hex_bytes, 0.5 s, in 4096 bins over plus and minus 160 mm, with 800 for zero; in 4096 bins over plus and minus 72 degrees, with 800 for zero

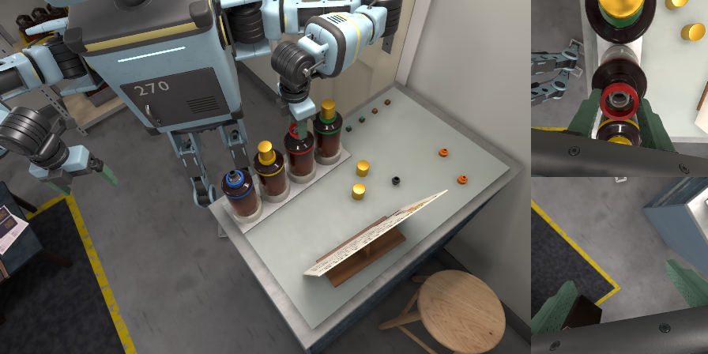R -515 624 388, 0 100 0, 99 0 13, 110. L -8 673 552, 0 100 0, 39 0 -92, 44. Base. Camera 910, -12 85 51, 99 14 0

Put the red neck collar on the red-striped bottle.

8008008008008008000008007FF9188008008007DE800800800
